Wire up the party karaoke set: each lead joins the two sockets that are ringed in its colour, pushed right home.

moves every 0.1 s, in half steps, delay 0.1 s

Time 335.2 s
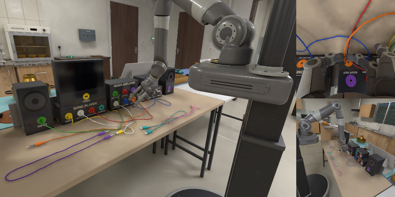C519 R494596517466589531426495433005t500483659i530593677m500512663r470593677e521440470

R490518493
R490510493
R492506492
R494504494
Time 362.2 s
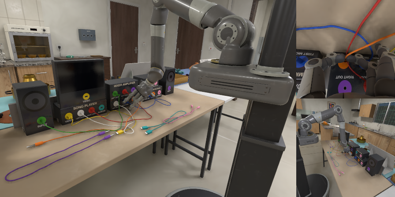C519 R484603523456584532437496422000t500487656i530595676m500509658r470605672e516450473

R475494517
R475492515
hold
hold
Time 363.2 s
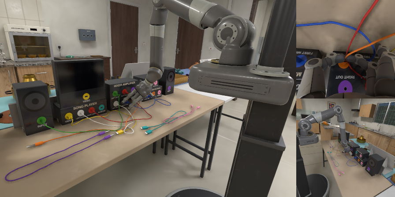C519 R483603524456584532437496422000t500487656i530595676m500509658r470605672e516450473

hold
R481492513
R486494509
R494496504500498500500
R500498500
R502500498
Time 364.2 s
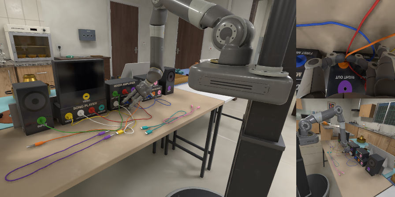C519 R483603524456584532438497422000t500487656i530595676m500508658r470605672e516450473

R500498500502498504500t500501498i500514492m500492492r500510493
R502498498504494506500t500484501i500524485m500516500r500517487
R506498496506494506500t500478503i500521486m500525502r500515488
R510496493504496504500t500476503i500514490m500527502r500512490
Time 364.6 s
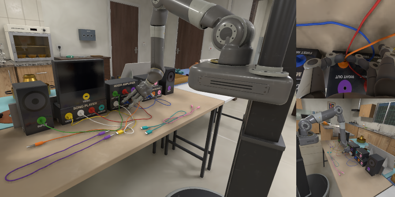C519 R483603524453582532439496421004t500484656i530608669m500511658r470611668e516451474

R509494489502498504500t500487502i500509493m500514501r500506495
R511490487m500504500
R513484485
R507476484t500501499r500505496
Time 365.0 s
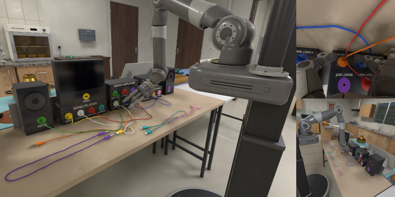C519 R485601522450580533440496420048t500463659i530624658m500534660r470618663e517450474

R501470478500498500500
R486458461502488504500r500505496
R468446440504478508500r500503497
R456446428507472512500
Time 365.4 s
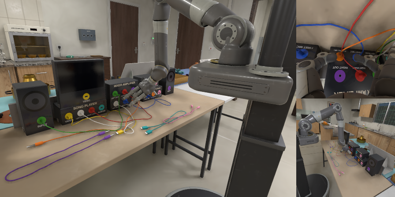C519 R485594516448579532444496417047t500464658i530624657m500534660r470623659e518443470

R445454423505470512500r500503498
R441464421503470512500r500504496
R439468421503468512500r500502498
R437472421503468512500r500501499
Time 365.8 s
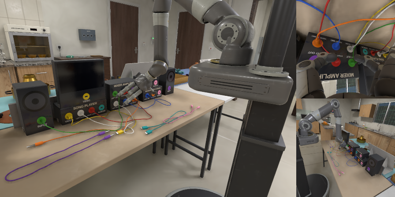C519 R473584499436573522463496407046t500464658i530624657m500534660r470624658e518436463

R435476420501468510500
R433480420500468508500
R433482422500468506500
R433486422498468506500
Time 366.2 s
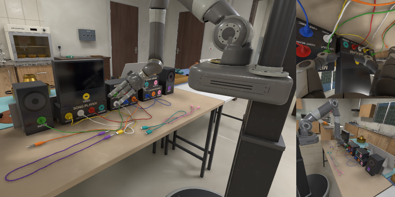C519 R460578483428569508484495401046t500464658i530624657m500534660r470625657e516434458

R431490420498468504500
R433492420498468500500
R431494420498468500500
R431496422500470498500
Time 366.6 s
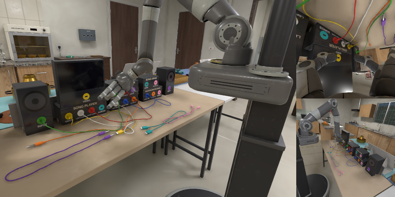C519 R443575462426567487512495401046t500464658i530624657m500534660r470625657e512434453

R429500422500470496500
R427502420500468494500
R429506420502468492500
R431510422503468490500
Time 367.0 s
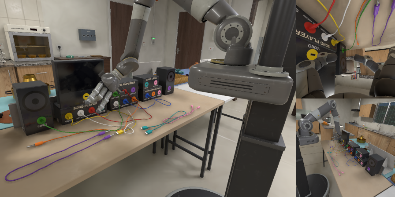C519 R427575443433568470536494407046t500464658i530624657m500534660r470625657e506436447

R429512420503468490500
R429518422505468488500
R429522422507468488500
R429528422509468487500
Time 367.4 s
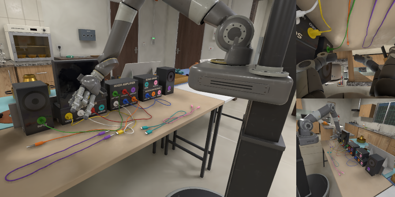C519 R414578428446573458555493417046t500464658i530624657m500534660r470625657e498444439

R432534424511470487500
R436542428511470487500
R440548435511472489500
R455552451512478491500
